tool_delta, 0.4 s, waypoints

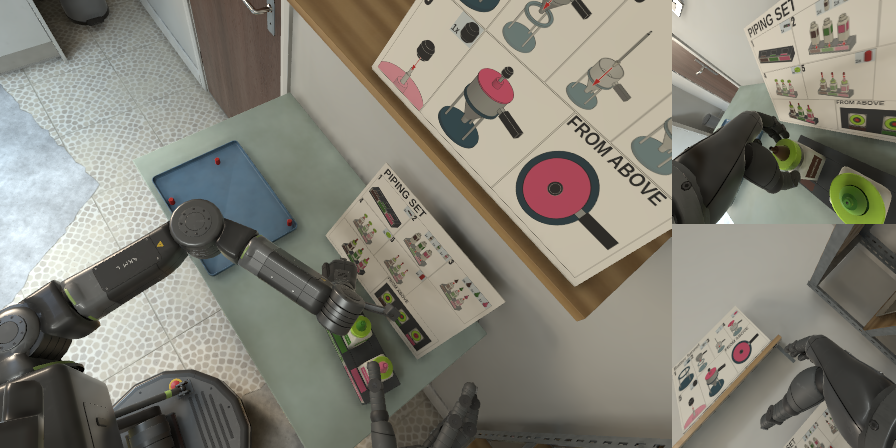R 171 514 43, 21 -11 97, 94 -26 -23, 96, tips 15 -12 123, 21 106 124, 4 106 125, -13 107 122, -28 104 102. L 131 914 282, 0 100 0, -14 0 -99, 53, tips 15 -13 124, 24 -81 126, 6 -81 125, -10 -40 66, -21 -39 59. Base. Camera 1067, 11 89 44, 99 -13 0

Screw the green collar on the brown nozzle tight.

R500500499 L500501499501500446501t500500500i500500500m500500500r500500500l500500500 B500500500
